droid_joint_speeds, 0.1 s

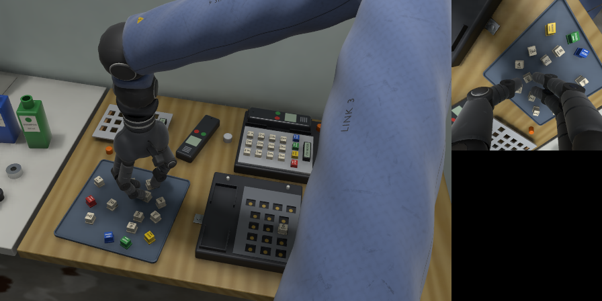R joints 118 7 -120 111 -57 17 57, 639 99 57, 0 0 -100, -70 71 0, 17, tips 0 -21 177, 15 19 178, -15 19 178. Torso joints 577. Base. Camera 63 -184 806, 69 13 -71, 25 -97 6

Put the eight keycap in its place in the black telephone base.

[-0.08, 0.00, -0.04, 0.00, 0.01, -0.09, -0.01, 0.89, 0.000, 0.000, 0.000, 0.000, 0.000, 0.000, 0.000, 0.000, 0.000, 0.000, 0.000, 0.000, 0.00]
